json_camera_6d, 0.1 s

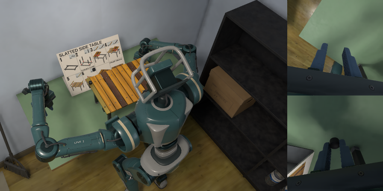R -26 -188 1813, -18 74 65, 90 39 -20, 19. L -491 79 1311, -7 59 80, 49 -68 54, 32. Base. Camera 1416, 7 -58 -81
{"right": {"position": [-0.026, -0.188, 1.813], "rotation": [0.396, -0.546, 0.738, 0.900, 0.388, -0.196], "gripper": 0.019}, "left": {"position": [-0.491, 0.079, 1.311], "rotation": [-0.871, -0.430, 0.238, 0.486, -0.684, 0.544], "gripper": 0.032}, "base": [0.000, 0.000, 0.000]}

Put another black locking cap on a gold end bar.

{"right": {"position": [-0.025, -0.231, 1.766], "rotation": [0.338, -0.572, 0.748, 0.927, 0.339, -0.160], "gripper": 0.000}, "left": {"position": [-0.491, 0.079, 1.311], "rotation": [-0.871, -0.430, 0.237, 0.486, -0.684, 0.544], "gripper": 0.032}, "base": [0.000, 0.000, 0.000]}
